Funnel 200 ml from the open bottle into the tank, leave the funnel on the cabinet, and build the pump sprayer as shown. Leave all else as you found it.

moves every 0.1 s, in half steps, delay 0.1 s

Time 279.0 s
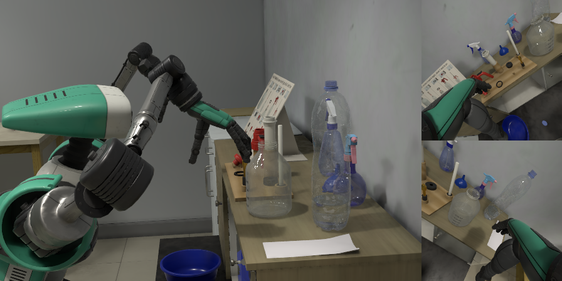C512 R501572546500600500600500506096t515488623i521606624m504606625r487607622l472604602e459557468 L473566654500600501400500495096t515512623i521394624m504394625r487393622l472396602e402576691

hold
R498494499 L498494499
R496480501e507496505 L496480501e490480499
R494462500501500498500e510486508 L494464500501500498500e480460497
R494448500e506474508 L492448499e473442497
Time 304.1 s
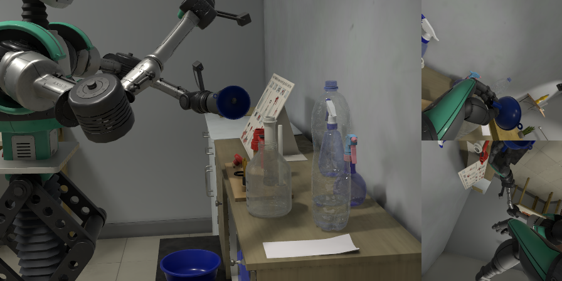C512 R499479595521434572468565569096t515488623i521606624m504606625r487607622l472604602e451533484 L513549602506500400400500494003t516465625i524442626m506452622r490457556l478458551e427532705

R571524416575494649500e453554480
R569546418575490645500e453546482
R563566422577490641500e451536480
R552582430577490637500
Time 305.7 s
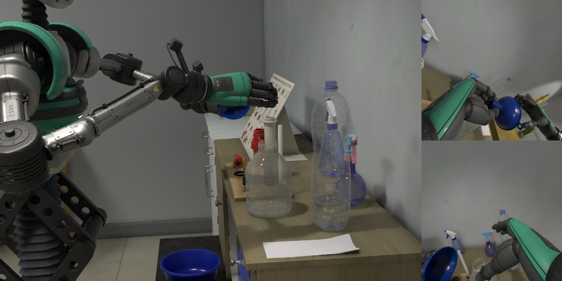C512 R518542556533552579594475477096t515488623i521606624m504606625r487607622l472604602e417548469 L513549602506500400400500494003t516465625i524442626m506452622r490457556l478458551e427532705

R484528497513506528500
R488518500507504518500
R494508500504502508500
hold
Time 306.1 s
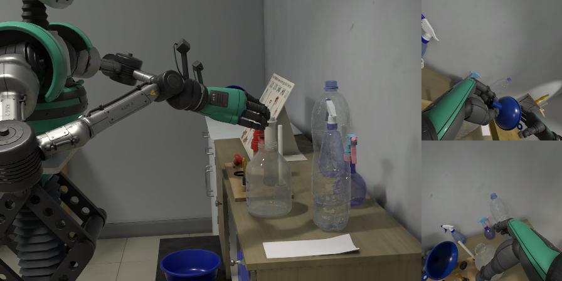C512 R514549555525550583596499471096t515488623i521606624m504606625r487607622l472604602e415548468 L513549602506500400400500494003t515465625i524442626m506452622r490457556l478458551e427532705

hold
hold
hold
R502500508508494496500
R501502518516486493500
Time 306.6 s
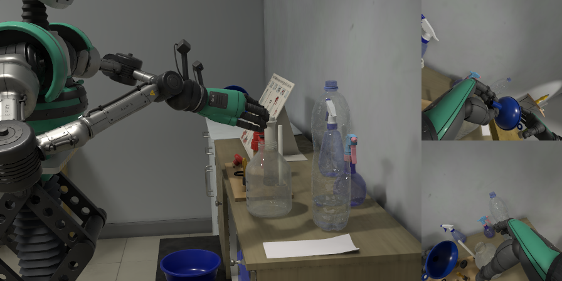C512 R514549555525549583596500471096t515488623i521606624m504606625r487607622l472604602e415548468 L513549602506500400400500494003t515465625i524442626m506452622r490457556l478458551e427532705

R503504524520482489500
R503504524522482489500
R503502526524480487500
R503502526526480487500
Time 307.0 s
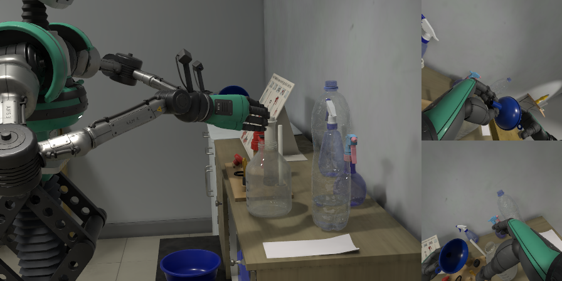C512 R514549561517534592599497484096t515488623i521606624m504606625r487607622l472604602e415549469 L513549602506500400400500494003t515465625i524442626m506452622r490457556l478458551e427532705

R507504524524482487500
R507504524524482489500
R507504526524482489500
R503504528524480487500
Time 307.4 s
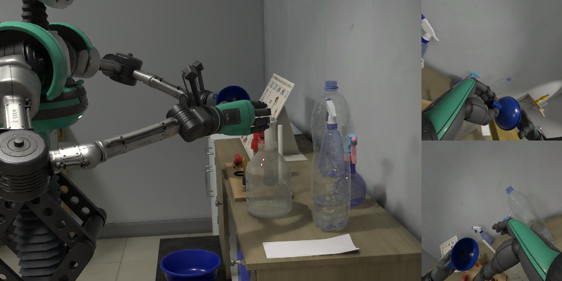C512 R514549566506516599599490496096t515488623i521606624m504606625r487607622l472604602e418552472 L513549602506500400400500494003t515465625i524442626m506452622r490457556l478458551e427532705

R503502526522482489500
R501502522518486491500
R502500512512492494500
hold
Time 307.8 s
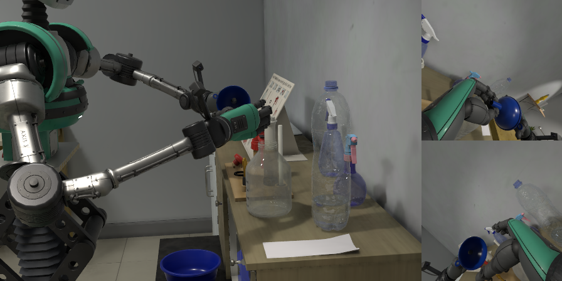C512 R515549571495501600598483505096t515488623i521606624m504606625r487607622l472604602e418571487 L513549602506500400400500494003t515465625i524442626m506452622r490457556l478458551e427532705

hold
hold
R493492522498508500500
R489486542496514500500
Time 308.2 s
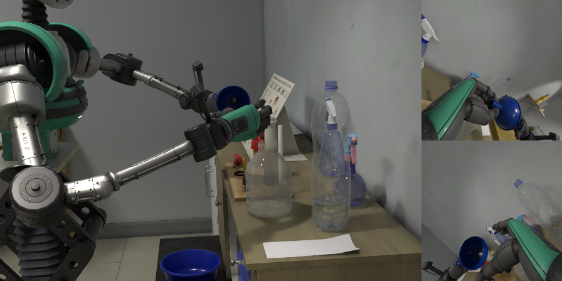C512 R515549571495500600598483505096t515488623i521606624m504606625r487607622l472604602e418572489 L513549602506500400400500494003t515465625i524442626m506452622r490457556l478458551e427532705

R487484544498514498500
R491488530500510498500
R493492524500506500500e517464471
R493492526498504500500e529448463
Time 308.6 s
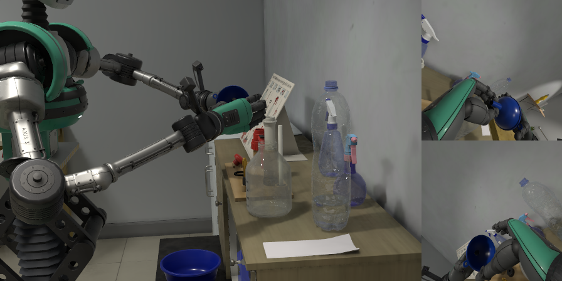C512 R513546579504501600598482497096t515488623i521606624m504606625r487607622l472604602e419569485 L513549602506500400400500494003t515465625i524442626m506452622r490457556l478458551e427532705

R491488536e550416452
R495492526500506500500e558392448
R501498520500508500500e551410466
R505504524e540454493
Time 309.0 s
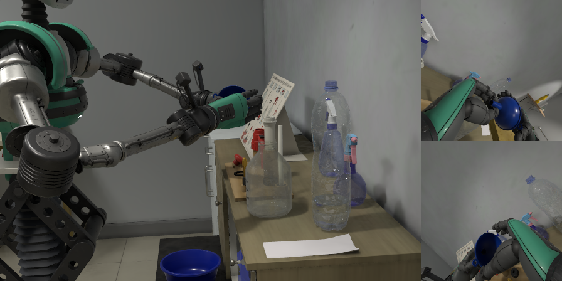C512 R511545585507501600598482493096t515488623i521606624m504606625r487607622l472604602e429553476 L513549602506500400400500494003t515465625i524442626m506452622r490457556l478458551e427532705

R503504524
hold
hold
Rt500502501i500498501m500497500r500497500l500498501
Rt500508501i500492501m500492500r500492500l500494503
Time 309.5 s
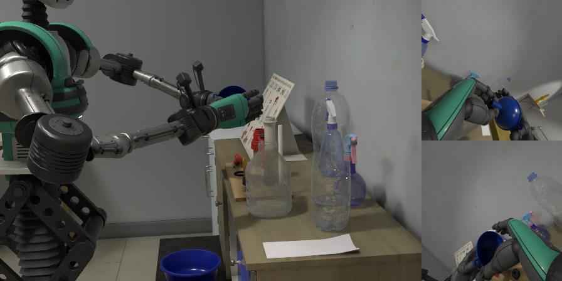C512 R512545589508502600598482493096t515488623i521606624m504606625r487607622l472604602e434547476 L513549602506500400400500494003t515465625i524442626m506452622r490457556l478458551e427532705

Rt500511501i500489501m500488500r500488500l500492504
Rt500507500i500494500m500490500r500490500
Rt500505500i500496500m500495500r500495500l500496502
Rt500504500m500499500r500498500l500497501
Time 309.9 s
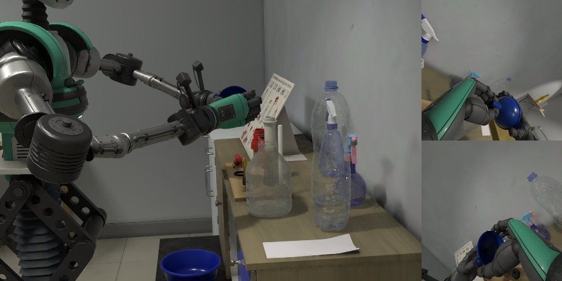C512 R512545589508502600598482493082t515498624i521596625m504594625r488595622l472597606e434547476 L513549602506500400400500494003t515465625i524442626m506452622r490457556l478458551e427532705

Rt500509501i500495501m500498500
Rt500513501i500493501m500497500
Rt499500500i500499500m500499500l501498501
Rt500498500m500499500
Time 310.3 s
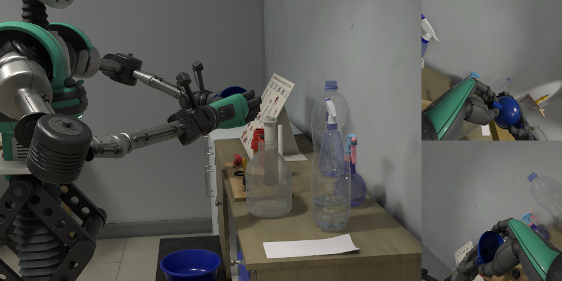C512 R512545589508502600598482493076t515502625i521593626m504594625r488594622l472594607e434547476 L513549602506500400400500494003t515465625i524442626m506452622r490457556l478458551e427532705

Ri500500499
Rl500501500 Lt503490497i498510497
Lt501497499i499503499
Rl500502499 Lt500501500i500499500m500499500
Rt500501500 Lt500502500i500499500m500498500
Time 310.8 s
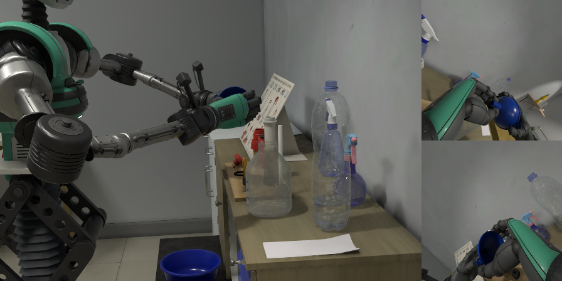C512 R512545589508502600598482493078t515500624i521593625m504593625r488594622l473593608e434547476 L513549602506500400400500494003t515465625i525441626m506452622r490457556l478458551e427532705

Lt500502500i500498500m500497500
Lt500502500i500498500m500497501
Rl499503499 Lt501505500i500495499m500492501r500501501l500501501
Lt500509500i499491499m500485502r500500503
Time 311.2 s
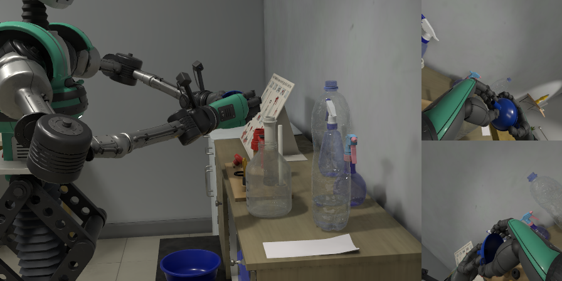C512 R512545589508502600598482493077t515500624i521593625m504593625r488594622l473591608e434547476 L513549602506500400400500494008t515467625i525439626m506450622r490457556l478458551e427532705

Lt500510500i499490499m500482502r500501504l500501504
Lm500486502r500501503l501502506
Lr500502506
Ll500500503
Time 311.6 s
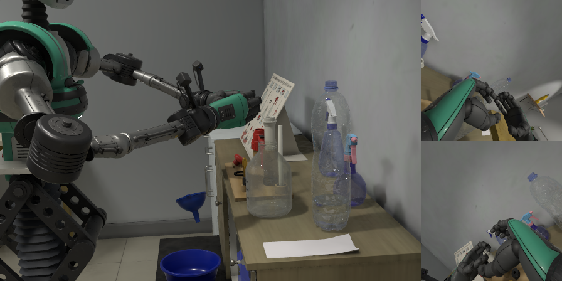C512 R512545589508502600598482493077t515501624i521593625m504593625r488594622l472594607e434547476 L513549602506500400400500494032t515477625i524429625m506431625r490458560l478459554e427532705

Lr500501504l500500502
Lm500499500r500500502
Lr500500502
Ll501500501
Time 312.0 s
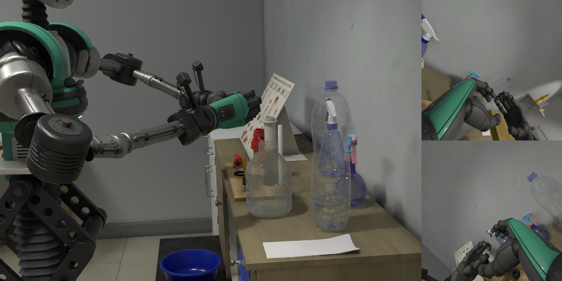C512 R512545589508502600598482493077t515501624i521593625m504593625r488594622l472594607e434547476 L513549602506500400400500494035t515479625i524428625m506429625r490459565l478460558e427532705

hold
hold
R499498482498500500500 L497498518l500501501
R497498468494500500500 L497498538
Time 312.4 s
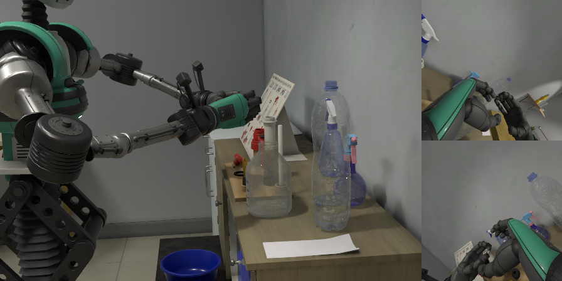C512 R512545589508502600598482493077t515501624i521593625m504593625r488594622l472594607e434547476 L513549602506500400400500494036t515479625i524428625m506428625r490459566l479460559e427532705

R503498470482496497500 L496498552
R510496486472492497500 L496500556
R516496495466490495500 L498500558
R518498495466492495500 L500500558
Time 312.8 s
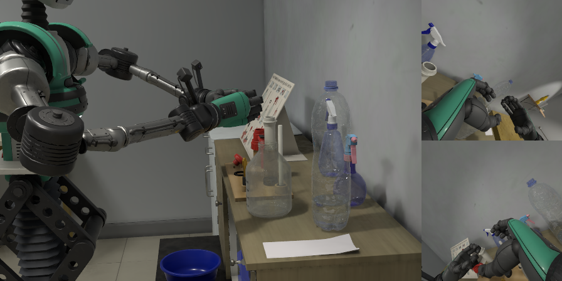C512 R513545584505513599598480497077t515501624i521593625m504593625r488594622l472594607e433541473 L512549612506500400400500494036t515479625i524428625m506428625r490459566l479461560e423527708

R518498497466492495500 L500500556
R516496497466492497500 L498500554500502500500
R516496497464492497500 L496500548
R516498497464492495500 L499500544
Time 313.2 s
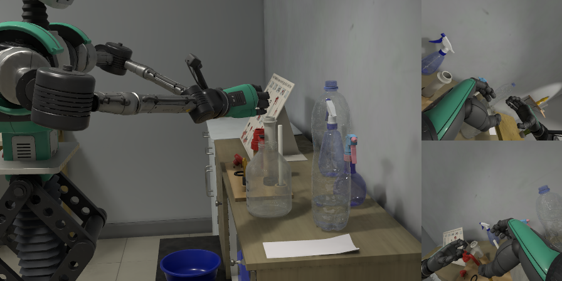C512 R516546583500536593597477509077t515501624i521593625m504593625r488594622l472594607e440523472 L511549624506500400400500494036t515479625i524428625m506428625r490459566l479461560e417523711

R518498497462492495500 L499500530
R518498499462490495500 L500498512
R518496497462490495500
R518500499462492495500
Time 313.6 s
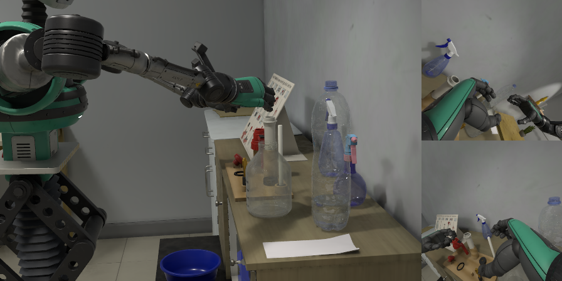C512 R519547583497556583595477519077t515501624i521593625m504593625r488594622l472594607e444504477 L511549630505500400400500495036t515479625i524428625m506428625r490459566l479461560e415521712

R518498499462492495500
R516498501462492495500
R516498503464492495500 L500500502
R516500503462490495500e515456543
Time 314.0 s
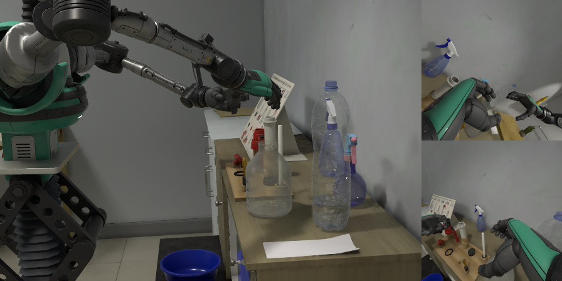C512 R523548581495578563592480532077t515501624i521593625m504593625r488594622l472594607e447489485 L511549630505500400400500495036t515479625i524428625m506428625r490459566l479461560e415521712

R516500501462490495500e515468539
R516500501464492495500e515474539
R516502501464492495500e515480537
R516500503462492495500e517488535
